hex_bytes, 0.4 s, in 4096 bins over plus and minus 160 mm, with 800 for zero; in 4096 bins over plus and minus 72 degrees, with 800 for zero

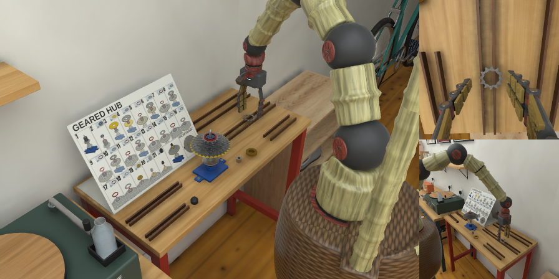R 159 866 1344, 0 100 0, -77 0 63, 68. Base. Camera 919, 0 60 80, 100 1 0

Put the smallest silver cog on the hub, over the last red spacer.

8108048978008008007BF800800800
